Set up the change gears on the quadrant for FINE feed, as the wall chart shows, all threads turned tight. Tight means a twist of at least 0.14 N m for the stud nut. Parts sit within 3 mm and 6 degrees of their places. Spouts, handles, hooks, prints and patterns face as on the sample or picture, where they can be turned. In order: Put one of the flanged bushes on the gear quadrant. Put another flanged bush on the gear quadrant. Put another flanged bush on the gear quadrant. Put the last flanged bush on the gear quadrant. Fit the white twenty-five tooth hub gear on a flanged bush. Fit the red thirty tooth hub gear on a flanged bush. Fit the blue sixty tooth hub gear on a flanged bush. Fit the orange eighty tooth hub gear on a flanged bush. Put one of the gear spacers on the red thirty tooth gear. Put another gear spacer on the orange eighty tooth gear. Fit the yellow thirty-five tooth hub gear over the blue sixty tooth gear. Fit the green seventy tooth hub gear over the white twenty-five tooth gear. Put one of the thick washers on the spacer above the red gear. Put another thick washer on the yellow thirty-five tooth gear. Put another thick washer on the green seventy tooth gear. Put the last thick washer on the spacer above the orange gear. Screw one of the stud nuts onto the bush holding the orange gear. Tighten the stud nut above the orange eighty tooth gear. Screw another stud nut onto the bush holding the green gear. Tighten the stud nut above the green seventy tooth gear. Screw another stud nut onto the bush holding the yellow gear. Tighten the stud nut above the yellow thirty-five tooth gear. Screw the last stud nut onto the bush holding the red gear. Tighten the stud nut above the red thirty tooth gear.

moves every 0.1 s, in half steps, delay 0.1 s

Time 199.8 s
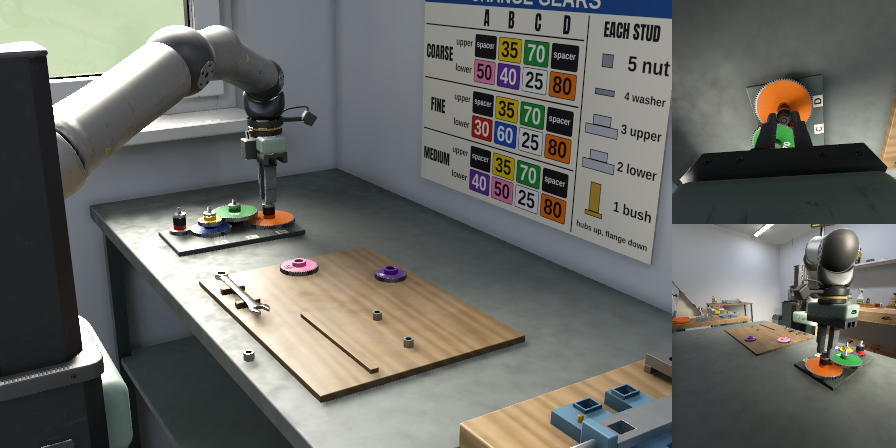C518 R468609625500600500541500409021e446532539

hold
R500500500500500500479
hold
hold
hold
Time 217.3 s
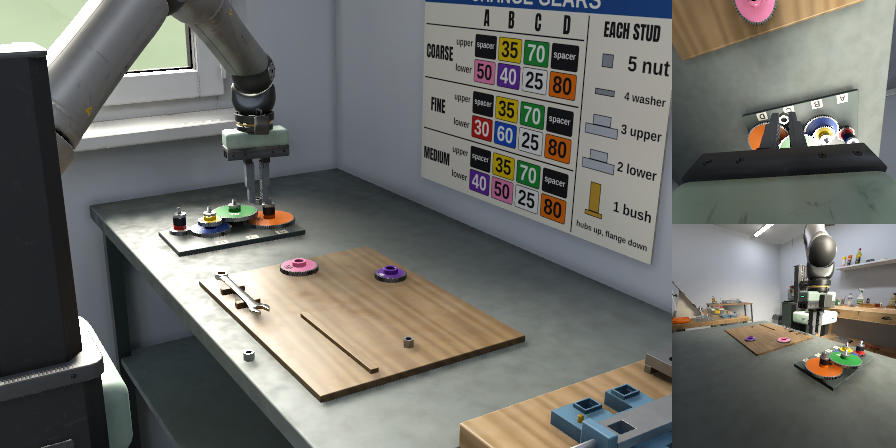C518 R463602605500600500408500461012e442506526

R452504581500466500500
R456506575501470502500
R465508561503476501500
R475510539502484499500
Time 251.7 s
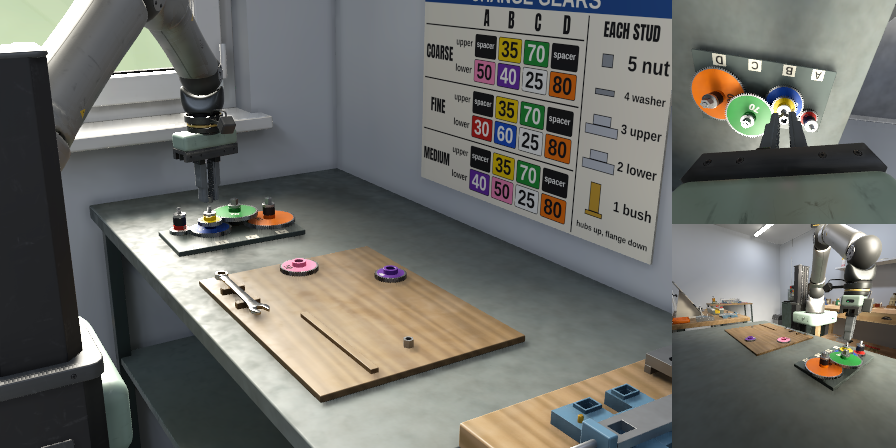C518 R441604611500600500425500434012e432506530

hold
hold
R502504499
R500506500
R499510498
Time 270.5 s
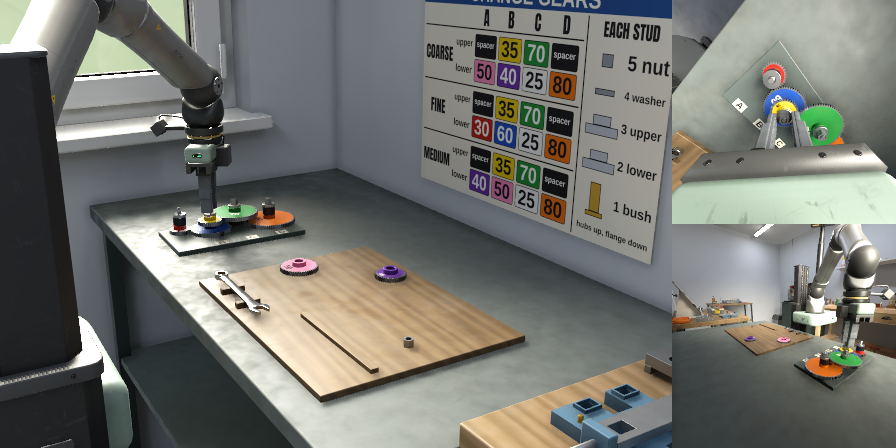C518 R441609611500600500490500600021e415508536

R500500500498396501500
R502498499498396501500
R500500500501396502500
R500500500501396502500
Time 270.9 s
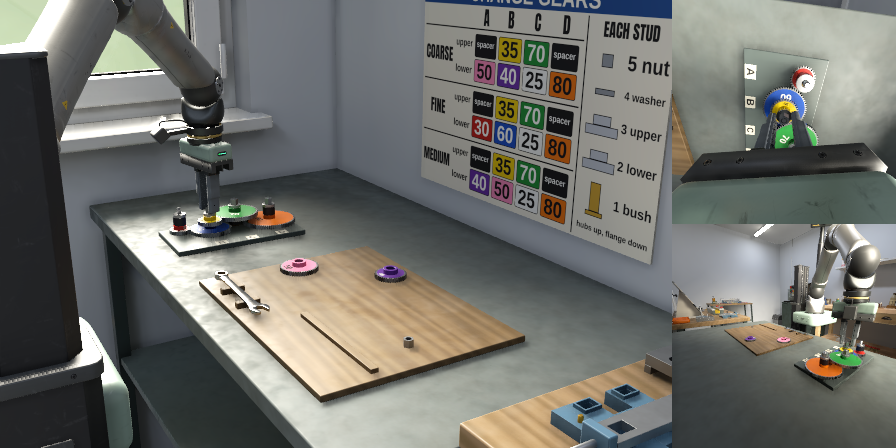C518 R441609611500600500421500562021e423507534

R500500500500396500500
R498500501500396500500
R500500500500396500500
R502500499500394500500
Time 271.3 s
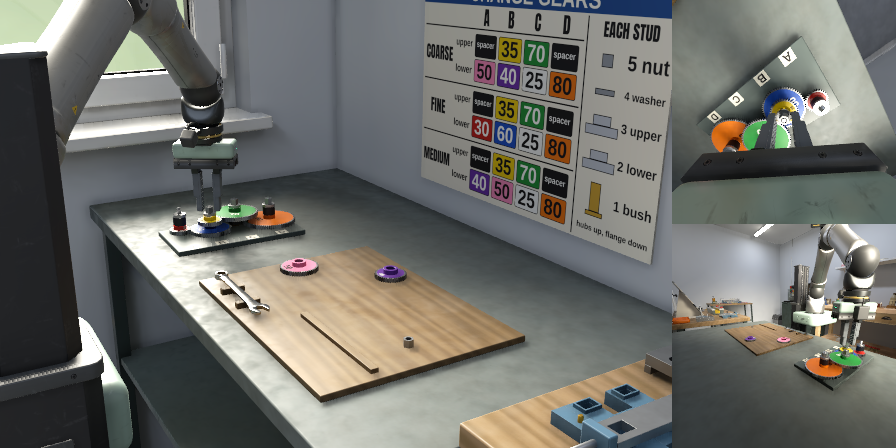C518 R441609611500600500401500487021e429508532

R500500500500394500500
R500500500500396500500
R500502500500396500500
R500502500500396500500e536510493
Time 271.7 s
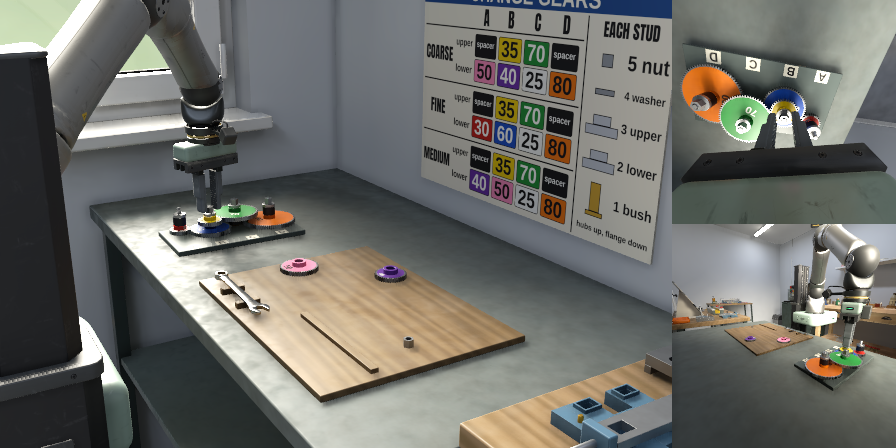C518 R441609611500600500441500419021e435509531

R500500500500396500500
R500500500500396500500
R498500501500400500500
R500500500500418500500
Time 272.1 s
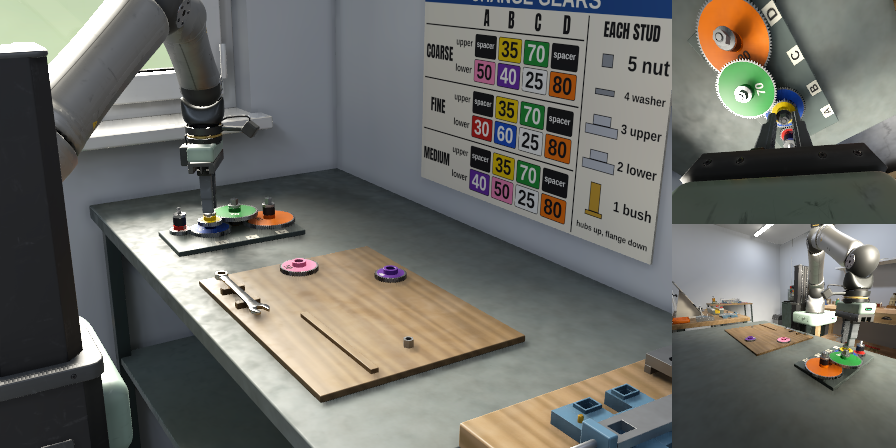C518 R441609611500600500517500401021e442511530

R500500500500440500500
R500500500500468500500
R500500500
hold
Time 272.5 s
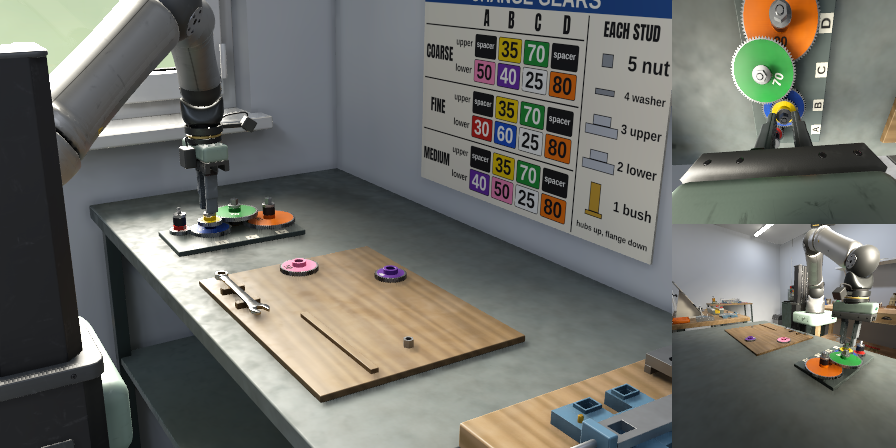C518 R441609611500600500552500415021e444512529

hold
R500500500498500501479
hold
hold
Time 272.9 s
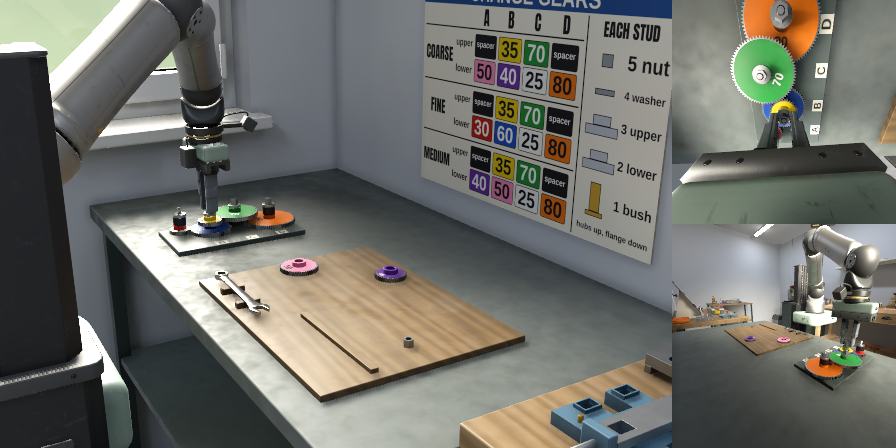C518 R441609611500600500552500415012e444512529

hold
R500500500500504500500
R500500500500524500500
R500500500500546500500
R500502500500572500500
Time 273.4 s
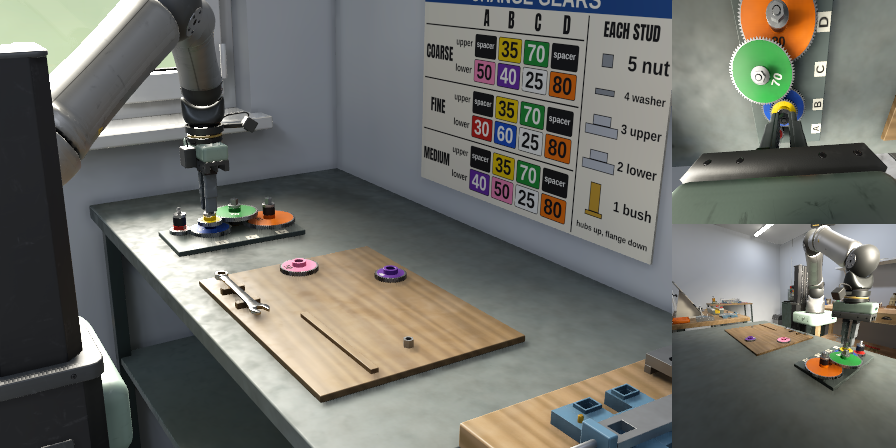C518 R441609611500600500541500409012e443512530

R500502500500594500500
R500502500499604498500
R500502500499606498500
R500502500499604498500
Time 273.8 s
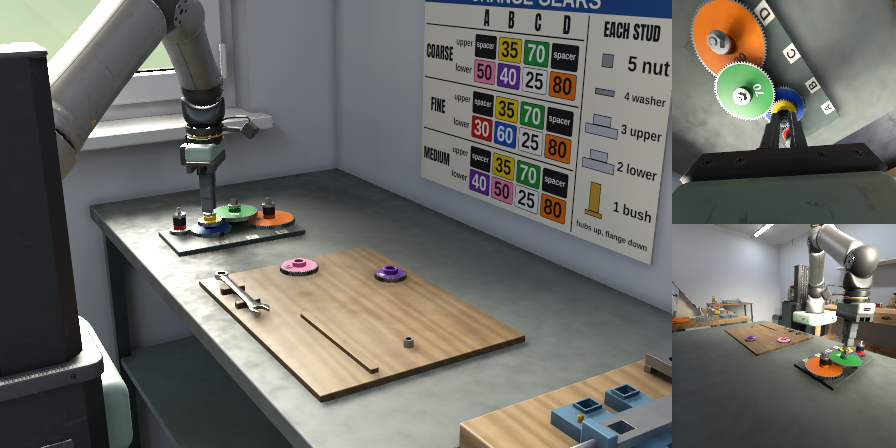C518 R441609611500600500471500404012e436509531

R500502500500604500500e476494506
R500502500500604500500
R500502500499604498500
R500502500499606498500
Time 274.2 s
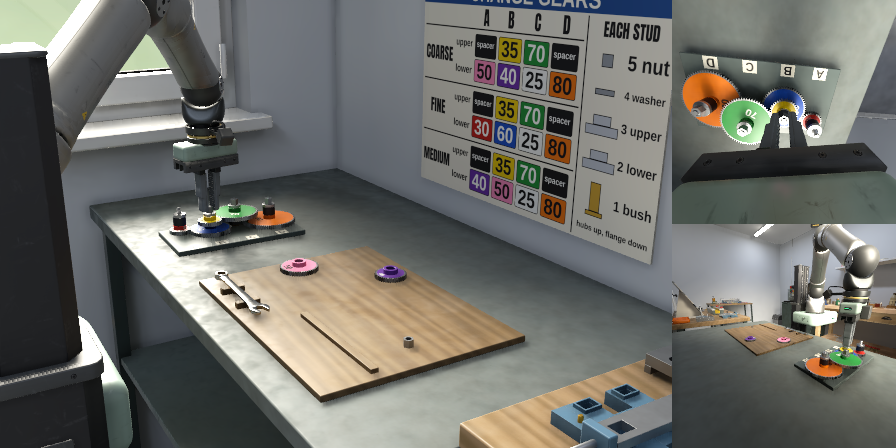C518 R441609611500600500411500455012e430508532

R500502500500600500500
R500500500500574500500
R500500500500548500500
R500500500500538500500
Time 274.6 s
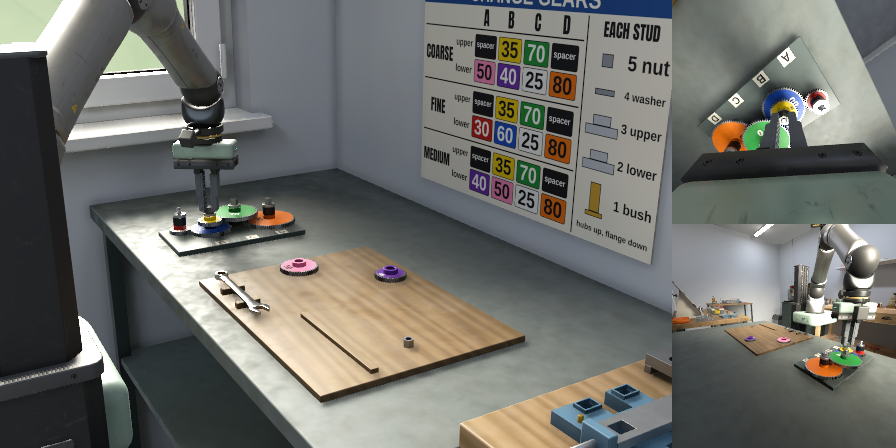C518 R441609611500600500402500518012e425507533

R500500500500534500500
R500500500500534500500
R500500500500540500500
R500500500499564498500
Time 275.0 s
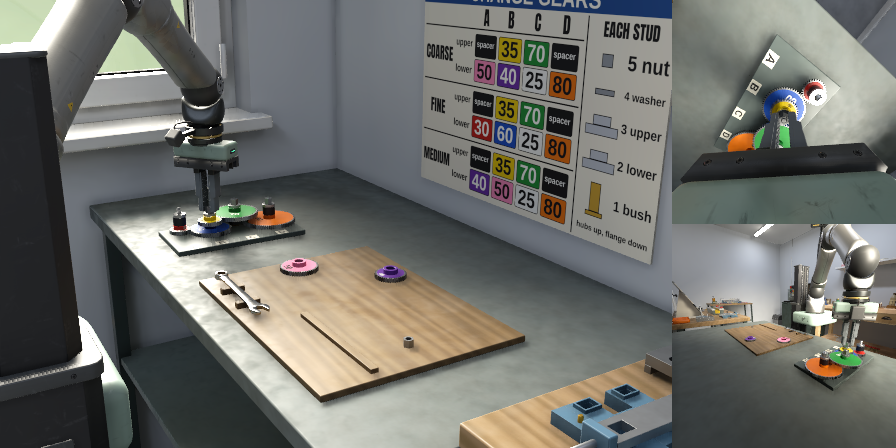C518 R441609611500600500410500544012e423507534

R500502500499590498500
R500502500500602500500
R500502500500604500500e476502506
R500502500500604500500
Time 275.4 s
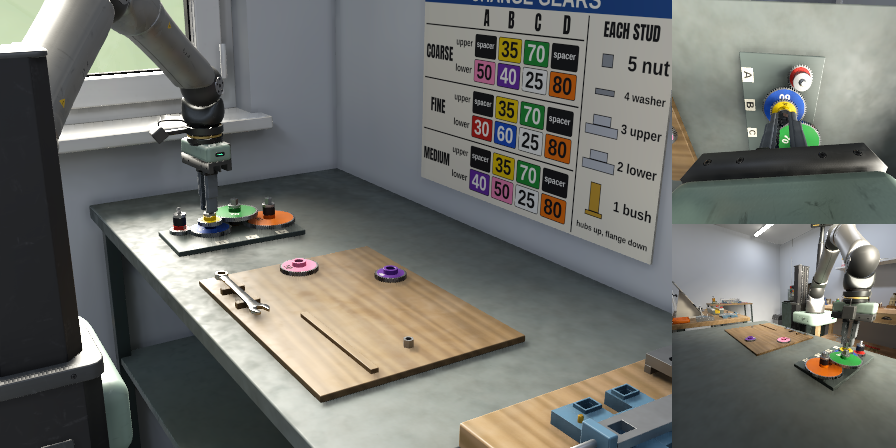C518 R441609611500600500459500591012e417507535

R500502500500606500500
R500502500499606498500
R500500500499598498500
R500500500500570500500
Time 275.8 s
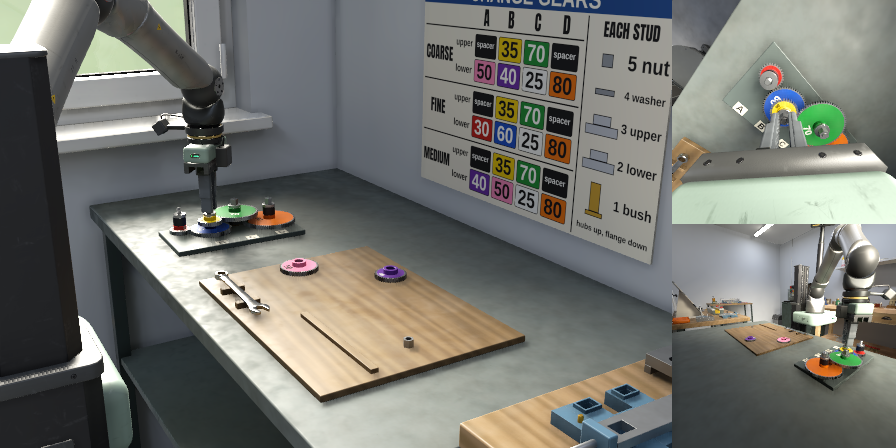C518 R441609611500600500537500593012e410509537

R500500500500540500500
R500500500500528500500
R500500500500524500500
R500500500500524500500
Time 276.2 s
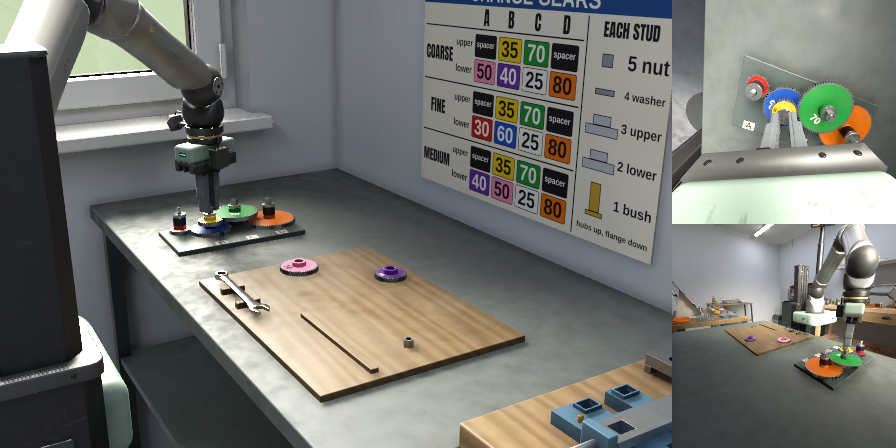C518 R441609611500600500565500576012e408509538

R500500500500526500500
R500500500500536500500
R500500500500546500500
R500500500500536500500
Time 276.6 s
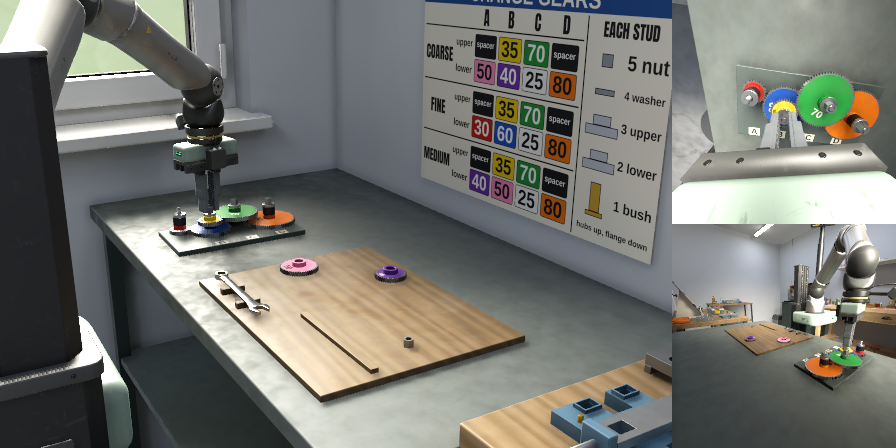C518 R441609611500600500581500558012e406510538

R500500500500522500500
R500500500500494500500
hold
hold
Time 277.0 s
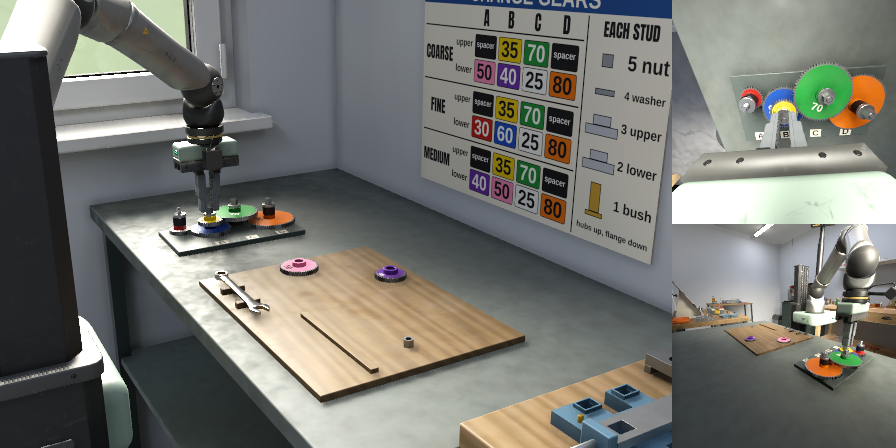C518 R441609611500600500585500552012e406510538

hold
hold
R500500500500498500510
hold
hold
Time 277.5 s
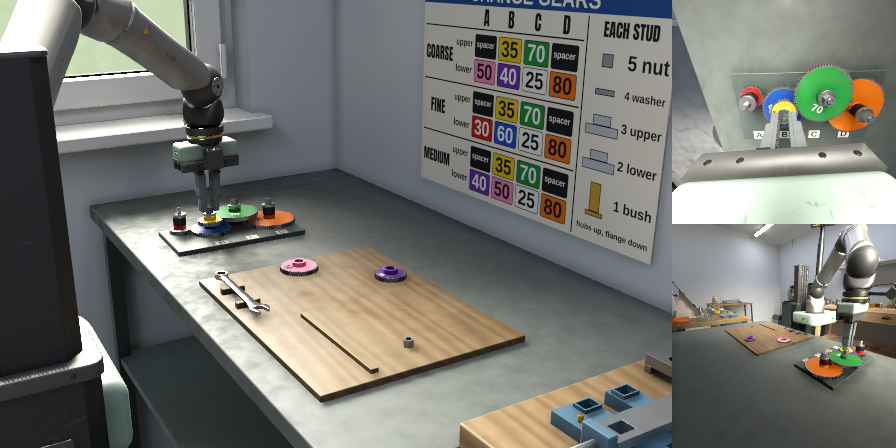C518 R441609611500600500585500553022e406510538

hold
R500494500
R500480500
R505468491500498500505
R518464475500494500500
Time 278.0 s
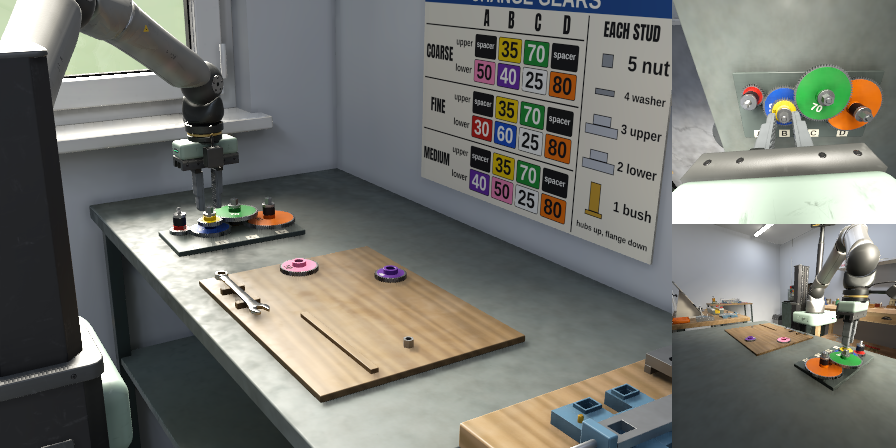C518 R441607611500600500585500553022e406508537

R534470453500488500500
R550480433500482500500
R557490419500476500500
R561496413500470500500
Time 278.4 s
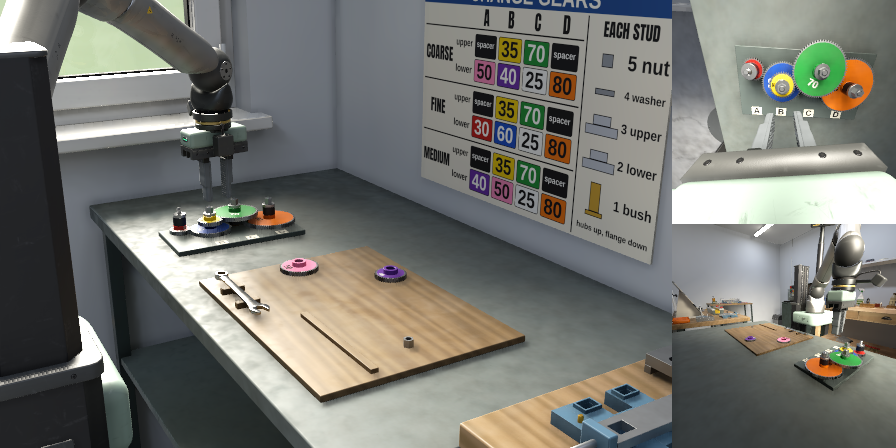C518 R450601599500600501578500562027e410498529

R561500413498466501500
R562500415498466501500
R562500415500466500500
R561500413500466500500
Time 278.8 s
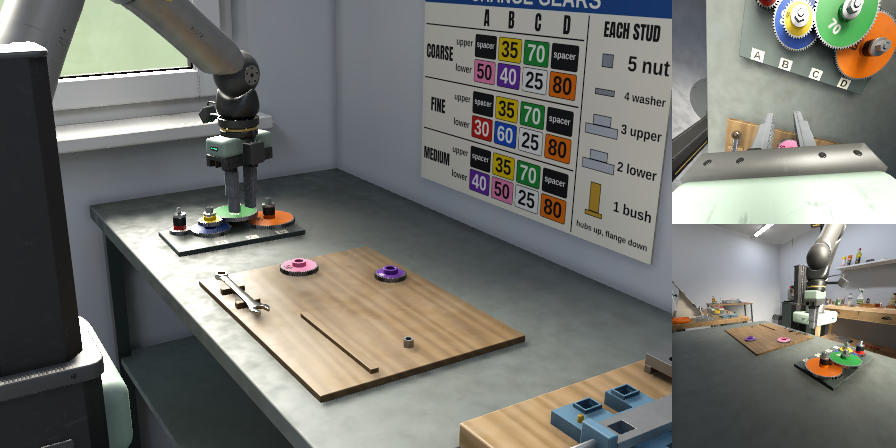C518 R464601580500600500560500580027e418491519

R561500413500466500500
R562500415500466500500
R562500415498466501500
R562500415497466499500
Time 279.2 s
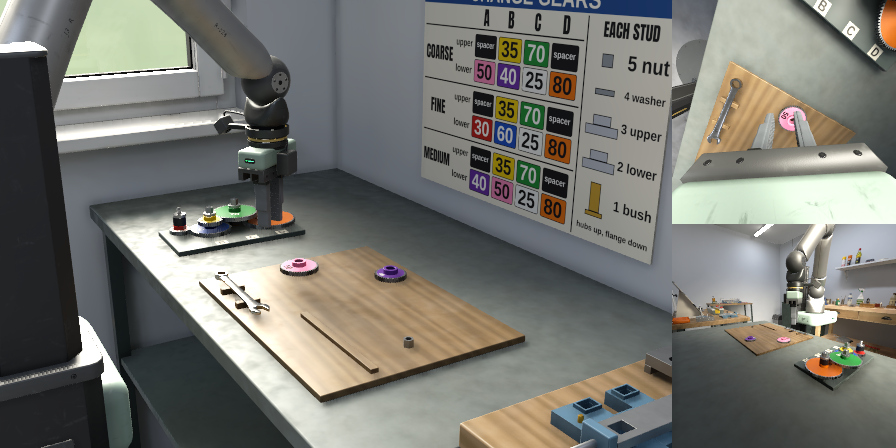C518 R477601561500600501537500593027e427486511

R561500413499466498500
R561500413500466500500
R562500415500466500500
R562500415500466500500
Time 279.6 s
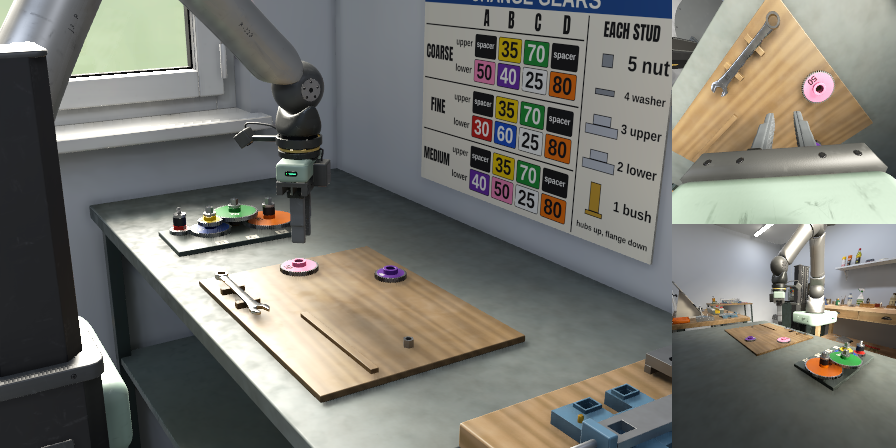C518 R491601541500600500511500599027e435483502

R561500413500466500500e541496459
R562500415500466500500e541498459
R562500415500466500500e539502464
R562504415498466501500e540506466
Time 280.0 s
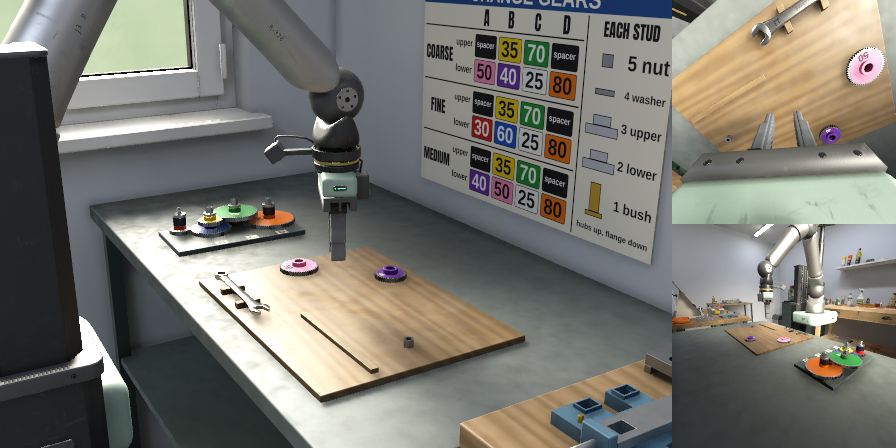C518 R504601522500600501485499599027e443483493

R562510415499466498500
R560516416499466498500
R557524419500468500500
R549538431500472500500
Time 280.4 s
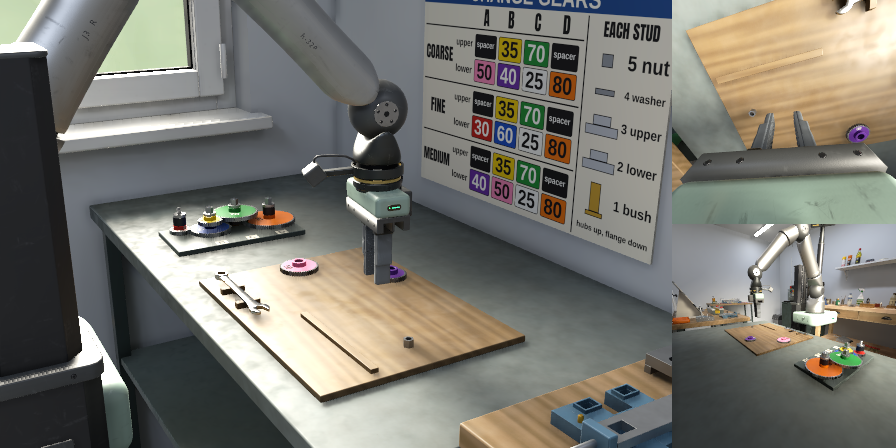C518 R518604503500600500460500592027e454486486

R536546448500478500500
R521540472500484500500
R509528490
R501512497499498498500
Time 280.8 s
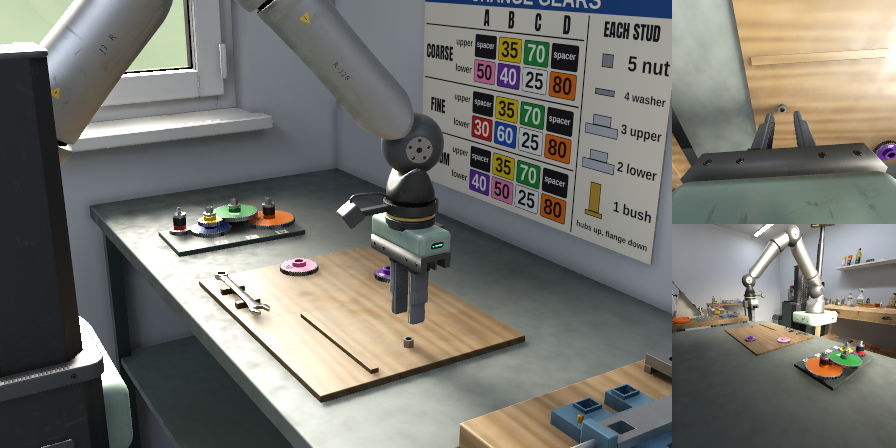C518 R525612494499600500447499585027e462491483

hold
hold
hold
R500514500500498500500
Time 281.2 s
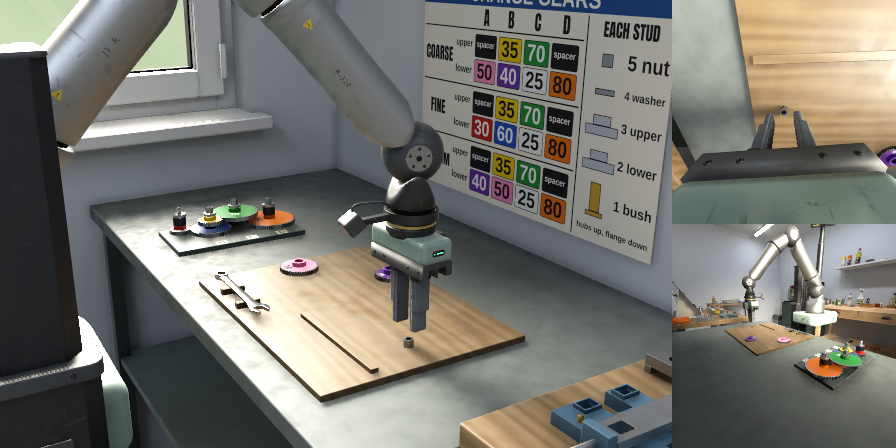C518 R525613494500600500446500584027e461491483

R500526500
R500528500
R500524500
R500518500
